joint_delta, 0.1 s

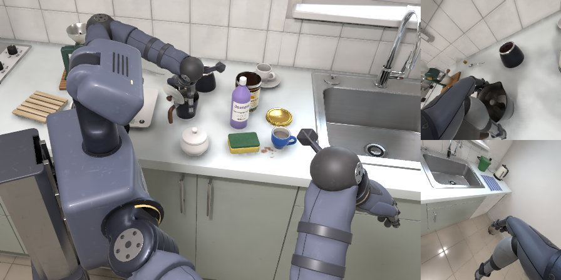R joints 119 71 -74 113 -89 98 -139, 449 -328 309, 0 0 -100, 100 0 0, 96, tips 15 -12 123, 21 106 124, 4 106 125, -13 107 122, -28 104 102. L joints 131 75 -134 130 71 -109 138, 379 420 68, 0 0 -100, -1 -100 0, 96, tips 15 11 123, 21 -104 124, 4 -105 125, -13 -106 122, -28 -104 103. Torso joints 667. Base. Camera 4 -655 948, 30 67 -68, 93 -37 3

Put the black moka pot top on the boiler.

L500500500500500500500492t500491501i500503501m500505500r500505500l500503502 B500500500
